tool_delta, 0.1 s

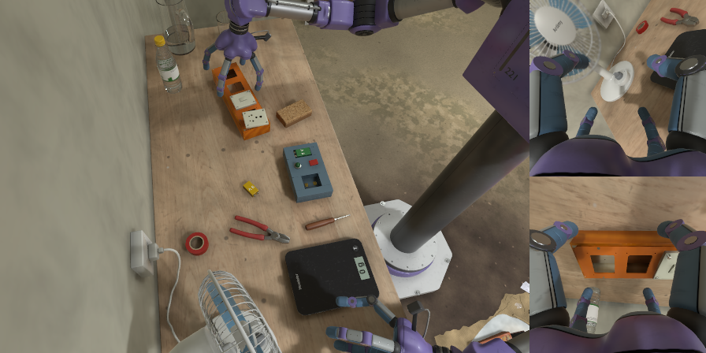R -114 880 921, -19 98 -9, -34 -15 -93, 175, tips 0 -97 179, 98 0 179, 0 97 179, -97 0 179. L 159 817 71, -94 27 23, 24 1 97, 137, tips 0 79 179, 78 0 179, 0 -78 179, -78 0 179. Camera 947, 0 86 50, 100 0 0

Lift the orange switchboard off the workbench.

R502497523500500500493t500506500i495500500m500495500r505500500 L500500500500500500501t500500500i500500500m500500500r500500500
